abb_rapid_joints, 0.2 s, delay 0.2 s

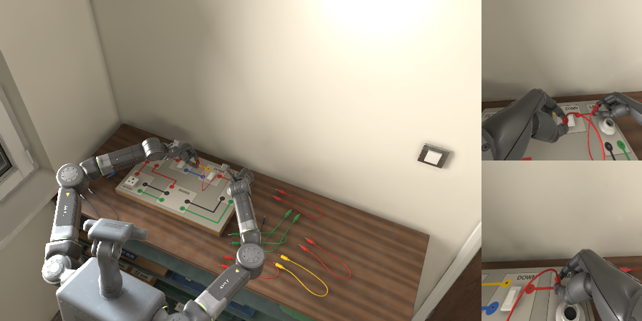R joints 99 17 -87 55 68 -40 75, 783 -35 904, 22 60 -77, 96 -28 6, 1, tips 16 35 124, 16 58 126, 6 45 62, -10 43 56, -22 42 50. L joints 120 33 -102 75 91 -45 71, 707 106 998, 12 -59 -80, -98 -22 2, 1, tips 12 -36 125, 16 -57 126, 6 -45 63, -10 -44 55, -22 -42 51. Torso joints 169. Base. Camera -323 -605 2364, 61 30 -74, 46 -89 2
T_ROB_R: MoveAbsJ [99.4,17.3,-86.6,54.8,67.9,-39.8,75.4], vmax, fine, tool0;
T_ROB_R: g_MoveTo 1.1;
T_ROB_R: Set_thumb [15.8,35.4,124.0];
T_ROB_R: Set_index [16.0,57.8,125.6];
T_ROB_R: Set_middle [6.4,45.1,62.5];
T_ROB_R: Set_ring [-10.1,43.1,55.6];
T_ROB_R: Set_little [-21.9,41.7,50.5];
T_ROB_L: MoveAbsJ [119.6,33.5,-101.8,74.7,90.8,-45.3,71.3], vmax, fine, tool0;
T_ROB_L: g_MoveTo 0.5;
T_ROB_L: Set_thumb [11.8,-35.6,124.6];
T_ROB_L: Set_index [16.0,-57.2,126.3];
T_ROB_L: Set_middle [6.4,-45.0,63.0];
T_ROB_L: Set_ring [-10.4,-43.5,55.4];
T_ROB_L: Set_little [-21.9,-41.9,50.9];
Set_torso [169.1];
Set_base [0.0,0.0,0.0];

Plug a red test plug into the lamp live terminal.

T_ROB_R: MoveAbsJ [99.5,17.5,-90.3,56.4,64.2,-38.4,82.9], vmax, fine, tool0;
T_ROB_R: g_MoveTo 0.1;
T_ROB_R: Set_thumb [17.7,55.5,116.4];
T_ROB_R: Set_index [19.6,37.2,117.0];
T_ROB_R: Set_middle [6.4,45.1,62.3];
T_ROB_R: Set_ring [-10.2,43.3,55.3];
T_ROB_R: Set_little [-21.5,41.7,50.5];
T_ROB_L: MoveAbsJ [119.7,33.4,-101.7,74.5,90.9,-45.4,71.1], vmax, fine, tool0;
T_ROB_L: g_MoveTo 0.0;
T_ROB_L: Set_thumb [15.4,-51.4,119.7];
T_ROB_L: Set_index [18.8,-42.5,120.6];
T_ROB_L: Set_middle [6.3,-45.0,63.1];
T_ROB_L: Set_ring [-10.6,-43.8,55.0];
T_ROB_L: Set_little [-21.3,-41.0,51.2];
Set_torso [168.1];
Set_base [-0.1,0.1,0.0];
